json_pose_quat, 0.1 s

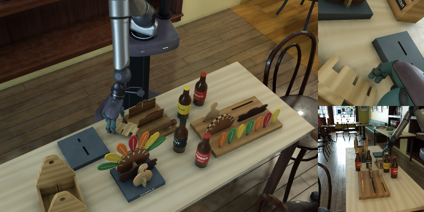R 468 -247 35, -12 11 -99, 71 -69 -16, 81, tips 15 -1 125, 24 95 126, 6 95 125, -10 40 66, -21 39 60. Base. Camera 1608 -523 1401, -63 26 -73, 33 94 5
{"arm": {"position": [0.468, -0.247, 0.035], "rotation": [0.075, -0.918, -0.388, 0.032], "gripper": 0.081, "thumb": [0.015, -0.001, 0.125], "index": [0.024, 0.095, 0.126], "middle": [0.006, 0.095, 0.125], "ring": [-0.010, 0.040, 0.066], "little": [-0.021, 0.039, 0.060]}, "base": [0.000, 0.000, 0.000]}

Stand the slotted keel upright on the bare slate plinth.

{"arm": {"position": [0.467, -0.248, 0.020], "rotation": [0.078, -0.917, -0.390, 0.033], "index": [0.024, 0.094, 0.126], "middle": [0.006, 0.094, 0.126], "little": [-0.021, 0.039, 0.059]}}
